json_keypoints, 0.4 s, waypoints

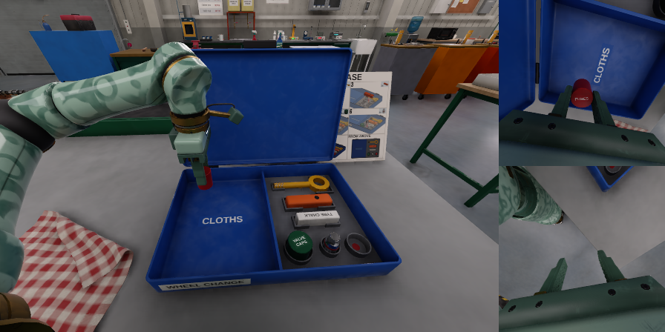R 371 -278 204, 1 0 -100, 100 2 1, 58. L 460 270 125, 0 1 -100, -88 -48 0, 36. Base. Head 25 39. Camera 221 37 400, 71 33 -62, 43 -90 0
{"right": {"points": [369.7, -278.3, 324.0, 331.5, -279.4, 203.8, 409.6, -277.6, 204.3]}, "left": {"points": [460.2, 269.5, 244.5, 435.7, 256.8, 124.4, 485.0, 283.6, 124.6]}, "base": [0.0, 0.0, 0.000], "head": [0.440, 0.674]}

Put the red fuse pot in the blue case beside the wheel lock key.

{"right": {"points": [369.7, -278.5, 324.0, 331.4, -279.4, 203.7, 409.6, -277.6, 204.3]}, "left": {"points": [478.0, 117.1, 243.9, 455.3, 104.5, 123.9, 501.2, 129.4, 123.9]}, "head": [0.438, 0.673]}
